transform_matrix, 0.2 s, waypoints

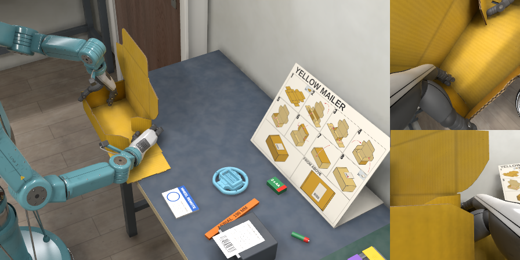R 551 -109 8, 36 76 -54, 88 -9 46, 33, tips 36 27 122, 21 75 125, 4 76 126. L 455 96 51, -48 25 -84, -87 -2 49, 96, tips 16 9 123, 22 -106 124, 4 -107 125. Base. Camera 41 -1358 1214, 37 65 -66, 87 -49 0
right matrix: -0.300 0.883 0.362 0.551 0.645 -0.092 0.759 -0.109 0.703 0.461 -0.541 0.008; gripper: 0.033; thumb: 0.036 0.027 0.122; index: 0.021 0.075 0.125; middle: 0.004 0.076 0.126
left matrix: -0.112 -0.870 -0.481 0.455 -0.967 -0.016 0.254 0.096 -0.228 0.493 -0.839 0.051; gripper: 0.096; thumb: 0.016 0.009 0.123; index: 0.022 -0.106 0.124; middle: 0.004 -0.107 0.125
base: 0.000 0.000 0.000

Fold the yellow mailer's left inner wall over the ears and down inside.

right matrix: -0.306 0.880 0.363 0.550 0.663 -0.077 0.745 -0.114 0.683 0.468 -0.560 -0.003; gripper: 0.044; thumb: 0.016 0.016 0.124; index: 0.021 0.074 0.125; middle: 0.004 0.075 0.126
left matrix: -0.079 -0.863 -0.499 0.455 -0.963 -0.063 0.262 0.104 -0.258 0.501 -0.826 0.047; gripper: 0.085; thumb: 0.017 0.006 0.124; index: 0.021 -0.105 0.124; middle: -0.005 -0.100 0.126
